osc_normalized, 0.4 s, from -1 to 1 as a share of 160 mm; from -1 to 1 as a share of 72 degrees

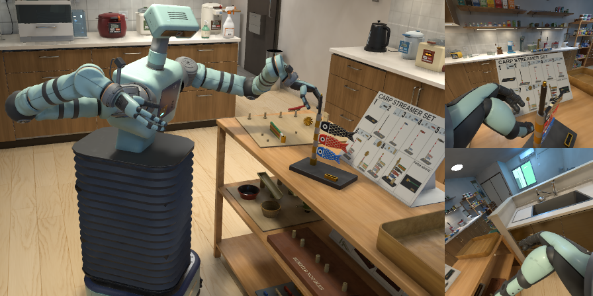R 296 -478 343, 72 57 -39, 53 -82 -21, 81, tips 13 -10 103, 18 89 104, 3 90 105. L 650 107 237, 41 -52 -75, -78 -62 0, 30, tips 13 -18 105, 20 -61 105, 5 -61 105. Base. Camera 748 -1523 732, -24 89 -39, 96 27 3

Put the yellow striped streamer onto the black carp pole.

[0.000, 0.000, 0.000, 0.000, 0.000, 0.000, -1.00, 0.000, 0.000, 0.000, 0.000, 0.000, 0.000, 0.000, 0.000, 0.000, -0.019, 0.022, 0.020, 0.000, 0.000, 0.000, 0.25, 0.000, 0.000, 0.000, 0.000, 0.000, 0.000, 0.000, 0.000, 0.000, 0.000, 0.000, 0.000]
